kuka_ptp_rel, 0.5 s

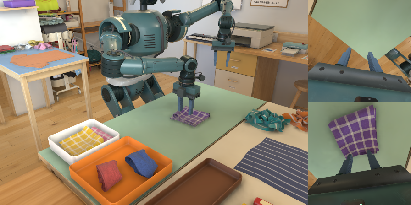R joints 81 42 -91 107 -98 85 -26, 432 -157 54, 0 0 -100, 100 2 0, 43. L joints 129 51 -126 122 109 -75 0, 377 215 169, -1 0 -100, -87 -49 1, 49. Torso joints 294. Base. Camera 1028 -982 565, -62 66 -42, 73 69 -1

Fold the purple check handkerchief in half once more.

R: PTP_REL {A1 -0.66, A2 1.61, A3 -0.07, A4 6.56, A5 -0.71, A6 0.29, A7 4.95}
